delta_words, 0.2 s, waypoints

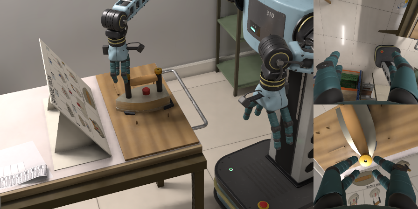R -180 904 1388, 0 100 0, -7 0 -100, 34, tips 19 -25 131, 19 25 131, -19 23 131, -19 -23 131. L 239 779 920, 0 100 0, -44 0 90, 112, tips 19 66 131, 19 -66 131, -19 -66 131, -19 66 131. Base. Camera 1057, -4 60 80, 100 6 0

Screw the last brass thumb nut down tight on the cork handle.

R right 7 near 17 ccw 61t500500500i500500500m500501500r500498500 L right 0 tipaway 0 B500501500
